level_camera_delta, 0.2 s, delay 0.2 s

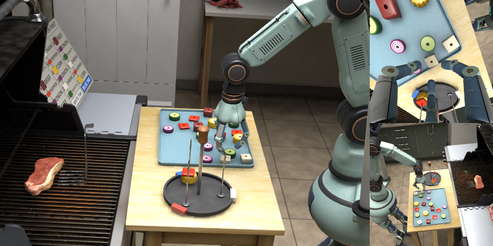R 174 812 1394, 0 100 0, 46 0 -89, 48, tips 0 -32 146, 28 16 146, -28 16 147. Base. Camera 1832, 3 47 88, 100 -6 0

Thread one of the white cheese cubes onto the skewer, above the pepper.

R498509500500505500500t500500500i499500500m500500499 B500500500
